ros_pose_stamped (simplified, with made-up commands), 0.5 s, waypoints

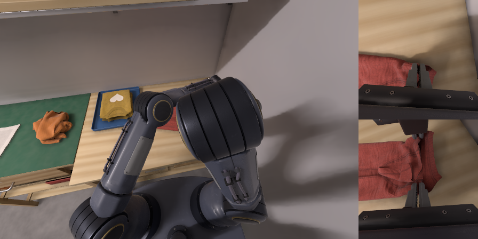R 390 -217 852, 54 -18 -82, -28 -96 2, 4. L 517 -263 853, 24 -13 -96, -29 -96 6, 4. Base. Head -9 54. Camera 45 -12 1450, 57 -9 -81, -15 -99 0
right_pose: {position: {x: 0.3898, y: -0.2169, z: 0.8518}, orientation: {x: 0.946, y: -0.132, z: 0.293, w: 0.052}}
right_gripper: {position: 0.0037}
left_pose: {position: {x: 0.5170, y: -0.2628, z: 0.8530}, orientation: {x: 0.981, y: -0.139, z: 0.129, w: 0.050}}
left_gripper: {position: 0.0045}
base: {forward: 0.0000, left: 0.0000, turn_left: 0.000}
head: {pan: -0.149, tilt: 0.950}

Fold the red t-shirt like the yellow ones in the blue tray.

right_pose: {position: {x: 0.3945, y: -0.2008, z: 0.8728}, orientation: {x: 0.947, y: -0.134, z: 0.286, w: 0.056}}
right_gripper: {position: 0.0000}
left_pose: {position: {x: 0.5215, y: -0.2451, z: 0.8738}, orientation: {x: 0.981, y: -0.139, z: 0.127, w: 0.054}}
left_gripper: {position: 0.0067}
base: {forward: 0.0004, left: -0.0006, turn_left: 0.000}
head: {pan: -0.152, tilt: 0.948}
